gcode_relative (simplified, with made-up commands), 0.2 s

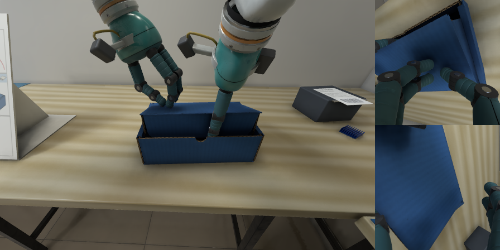R 482 -68 912, 54 -1 -84, 81 -26 53, 126, tips 0 -77 145, 12 74 147, -12 74 146. L 480 46 919, -1 -38 -93, 41 84 -35, 8, tips 0 13 144, 12 -13 146, -12 -13 146. Base. Head 0 34. Camera 196 0 1048, 82 0 -57, 0 -100 0

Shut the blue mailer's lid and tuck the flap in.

T1 M100 (thumb) 0.0 1.3 0.2
T2 G91 G1 X-0.4 Y0.3 Z0.0 A0.0 B0.0 C0.0 S10.0
